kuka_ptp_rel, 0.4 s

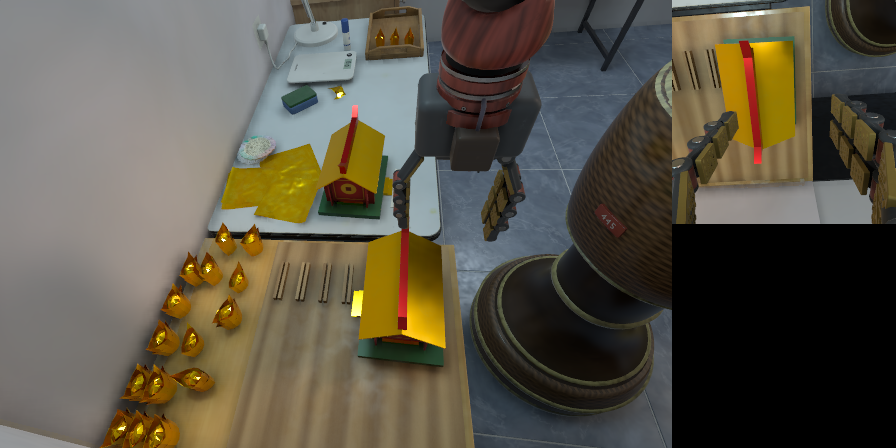R joints -3 7 31 100 0 41 -66, 544 26 259, 1 0 -100, -93 37 -1, 90. Torso joints 264. Base. Camera 691 246 605, -3 -59 -80, -96 23 -13

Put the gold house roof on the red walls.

PTP_REL {A1 -0.13, A2 -3.63, A3 2.01, A4 5.23, A5 0.02, A6 -3.50, A7 0.10}
